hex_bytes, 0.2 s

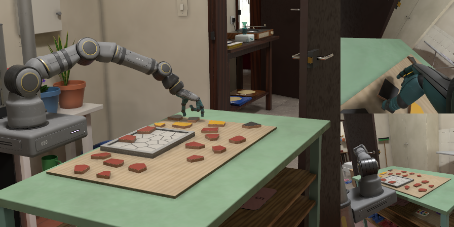R 72 513 2115, 8 98 17, 94 -2 -34, 42, tips 12 2 104, 13 77 106, 5 37 62. Base. Camera 552, -1 23 97, 100 4 0

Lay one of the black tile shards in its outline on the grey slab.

7F67FA7FC80080080078F800800800800800800800800800800800800
